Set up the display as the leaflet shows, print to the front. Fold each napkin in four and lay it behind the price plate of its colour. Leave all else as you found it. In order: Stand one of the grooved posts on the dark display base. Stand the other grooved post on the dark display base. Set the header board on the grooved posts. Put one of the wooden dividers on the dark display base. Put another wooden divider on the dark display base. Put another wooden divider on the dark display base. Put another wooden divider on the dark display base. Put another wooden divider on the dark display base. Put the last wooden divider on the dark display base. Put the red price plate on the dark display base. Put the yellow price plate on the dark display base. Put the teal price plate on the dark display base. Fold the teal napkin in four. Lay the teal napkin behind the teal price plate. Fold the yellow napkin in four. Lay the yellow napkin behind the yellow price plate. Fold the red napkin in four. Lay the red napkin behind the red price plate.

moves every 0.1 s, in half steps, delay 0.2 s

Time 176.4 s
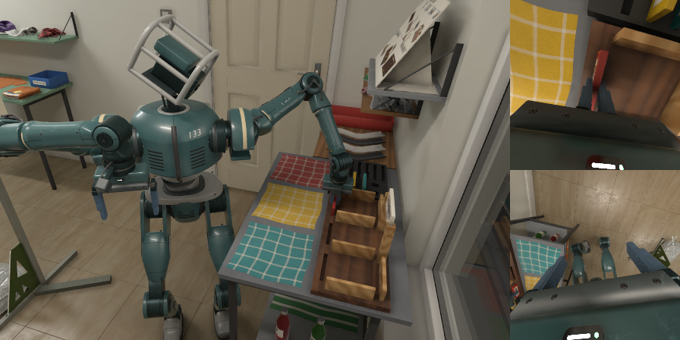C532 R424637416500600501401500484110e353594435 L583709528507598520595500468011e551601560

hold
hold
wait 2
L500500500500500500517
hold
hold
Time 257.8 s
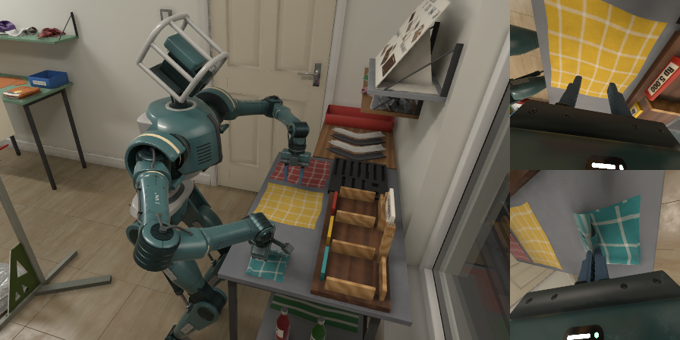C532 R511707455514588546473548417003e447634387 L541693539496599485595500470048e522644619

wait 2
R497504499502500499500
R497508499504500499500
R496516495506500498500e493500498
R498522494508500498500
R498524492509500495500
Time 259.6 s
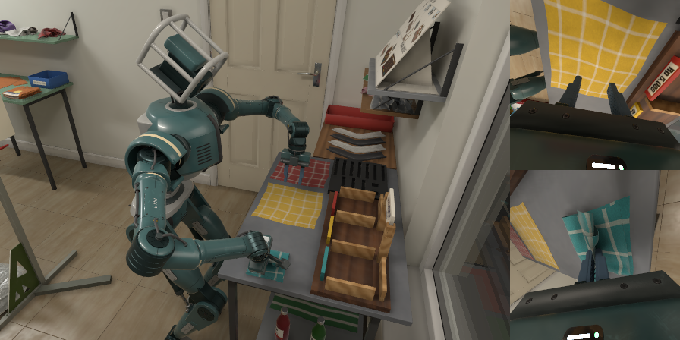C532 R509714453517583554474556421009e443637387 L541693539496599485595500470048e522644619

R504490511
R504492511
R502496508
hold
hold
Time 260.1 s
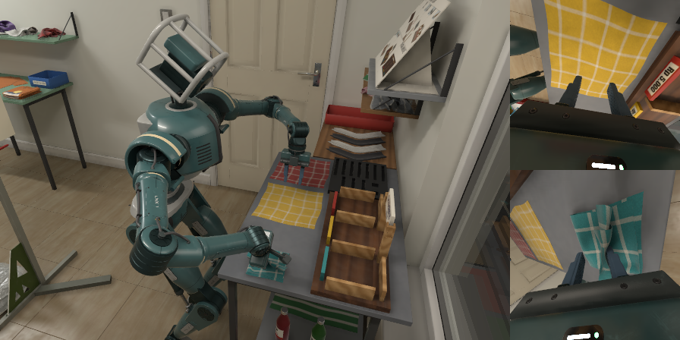C532 R511712456517583554474556421040e445637387 L541693539496599485595500470048e522644619

hold
R499498496
R496496489
R493492479
R491490471
R490486468
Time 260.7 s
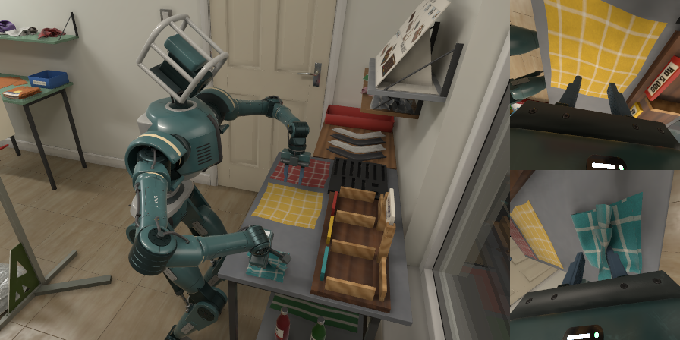C532 R510711455517583554474556421040e445636387 L541693539496599485595500470048e522644619

R490482468
R490478469497498499500
R492476473494498502500
R493472479490500503500
R495470483487500504500
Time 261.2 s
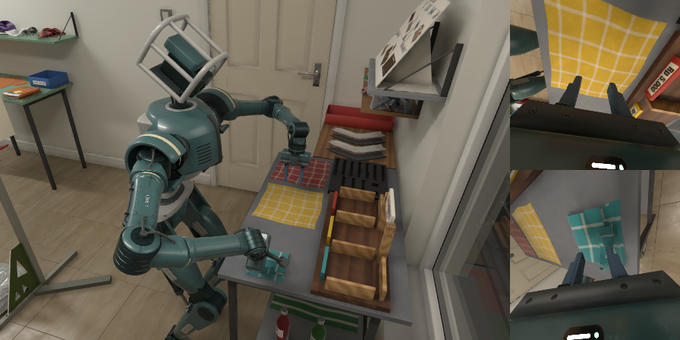C532 R507707447517583553475556421040e437635386 L541693539496599485595500470048e522644619

R496478489489500504500
R498486492492500502500
hold
hold
hold
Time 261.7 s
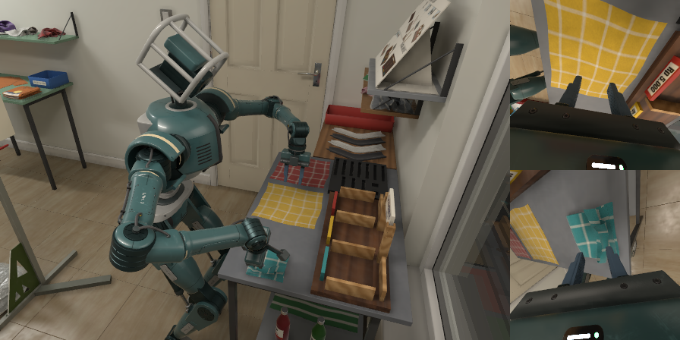C532 R507701444515588546474548416040e435632385 L541693539496599485595500470048e522644619

hold
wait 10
R503500503496500501460
R509504508490502503500
R515510516481500506500
R522512523472500511500e577484512
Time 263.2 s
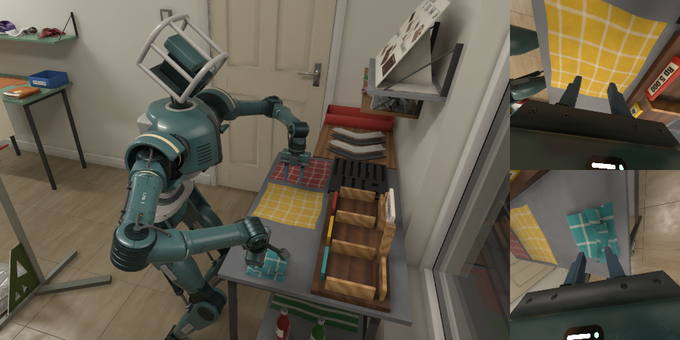C532 R507701444514589544473546415031e436632385 L541693539496599485595500470048e522644619

R527512525468500512500
R528514523466502511500
R524518524464502511500
R522520523466500511500
R517526520468500510500
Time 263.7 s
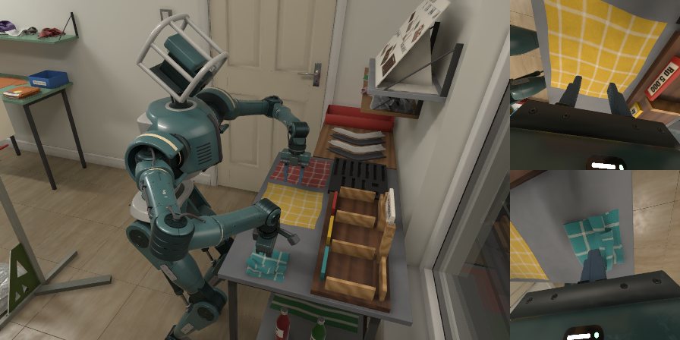C532 R513705450506598519470520407000e455629390 L541693539496599485595500470048e522644619

R513530515469500508500
R507536510475500508500
R502538508483500505500
R501532504490500503500
R501520502
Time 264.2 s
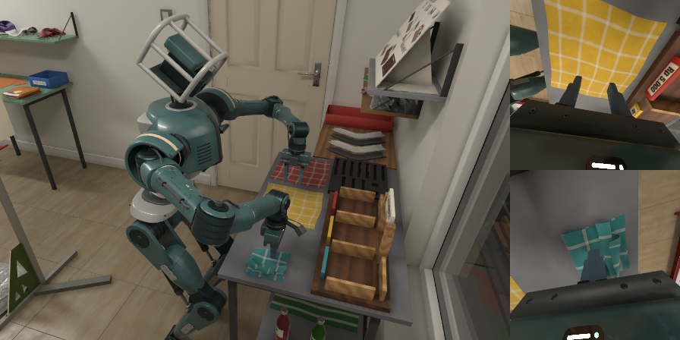C532 R517713454497600492469492405000e476629401 L541693539496599485595500470048e522644619

R500510500
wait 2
R500500500
hold
R500502500
hold
R500504500
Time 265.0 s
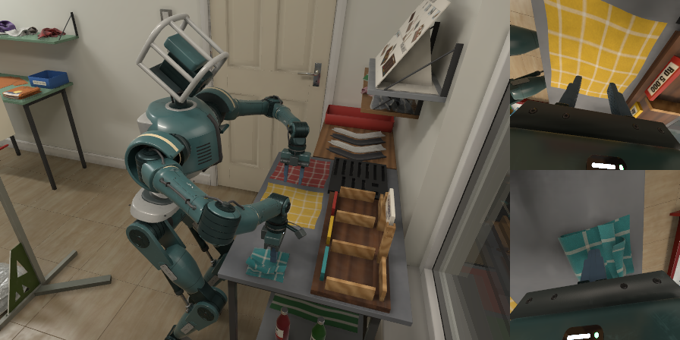C532 R517716454497599489469489405000e479631404 L541693539496599485595500470048e522644619

hold
R500504500
hold
R499504498
hold
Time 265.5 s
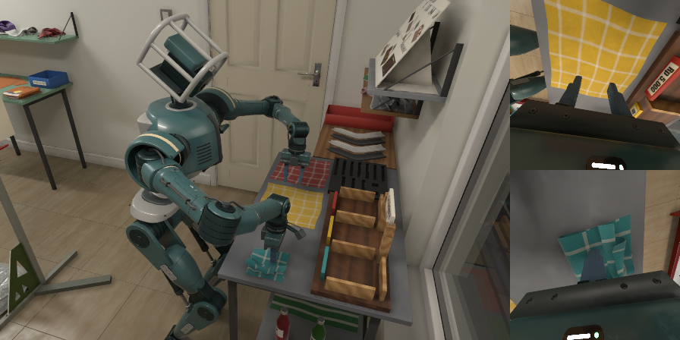C532 R517717454497599490469489405000e479632404 L541693539496599485595500470048e522644619

hold
hold
R500502500
hold
R500504500
R500504500
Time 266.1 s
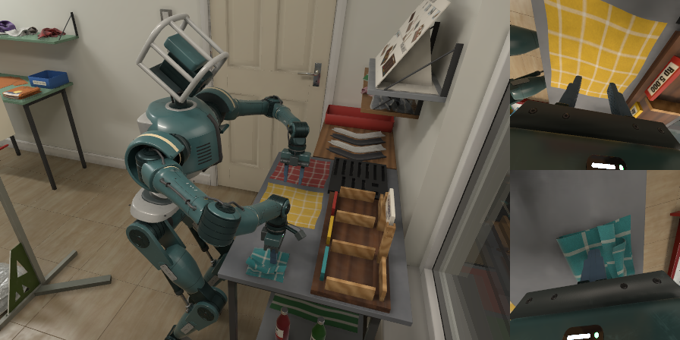C532 R517718454497599490469489405000e479632404 L541693539496599485595500470048e522644619

R500504500
R500504500
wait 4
R499504496502500499513
R497504490506500498500
R496502487508500498520
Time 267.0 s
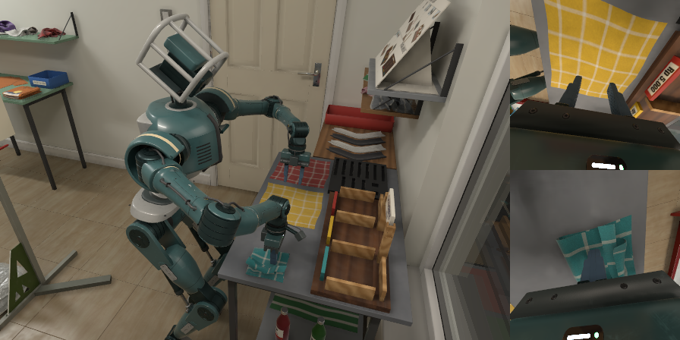C532 R517718454497599490469489405000e479633404 L541693539496599485595500470048e522644619

R496504489506500498500
R498504492504500499511
R496502493
R495502491504500499508
R497502490
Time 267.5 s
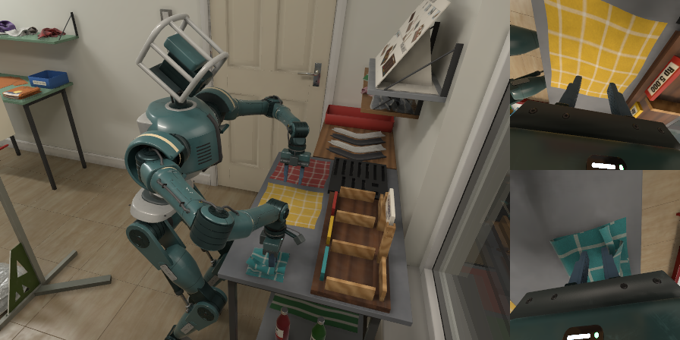C532 R516718451498600494469494405028e475633401 L541693539496599485595500470048e522644619

R497502490502500499508
R497502490
R495502491502500499509
R495502491
R497502490500500500507
